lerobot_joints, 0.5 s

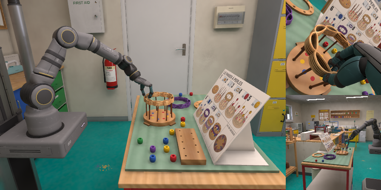R joints -57 29 -17 95 -40 43 91, 488 272 139, 5 1 -100, 94 -35 5, 7, tips 13 28 105, 20 46 105, 5 49 105. Torso joints 530. Base. Camera 539 -707 495, -7 94 -33, 100 6 -3
{"j1.pos": -56.7, "j2.pos": 29.3, "j3.pos": -16.9, "j4.pos": 95.3, "j5.pos": -39.8, "j6.pos": 43.3, "j7.pos": 90.7, "grip.pos": 9, "thumb_x.pos": 12.5, "thumb_y.pos": 27.9, "thumb_z.pos": 104.7, "index_x.pos": 20.1, "index_y.pos": 45.7, "index_z.pos": 104.8, "middle_x.pos": 5.4, "middle_y.pos": 49.1, "middle_z.pos": 105.0, "t1.pos": 530.4, "forward.pos": 0.0, "left.pos": 0.0, "turn_left.pos": 0.0}

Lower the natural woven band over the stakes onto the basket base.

{"j1.pos": -56.6, "j2.pos": 31.6, "j3.pos": -16.7, "j4.pos": 92.1, "j5.pos": -38.7, "j6.pos": 45.4, "j7.pos": 91.2, "grip.pos": 0, "thumb_x.pos": 13.0, "thumb_y.pos": 39.9, "thumb_z.pos": 100.8, "index_x.pos": 18.7, "index_y.pos": 39.9, "index_z.pos": 102.7, "middle_x.pos": 4.9, "middle_y.pos": 43.2, "middle_z.pos": 102.2, "t1.pos": 530.4, "forward.pos": 0.0, "left.pos": -0.1, "turn_left.pos": 0.0}
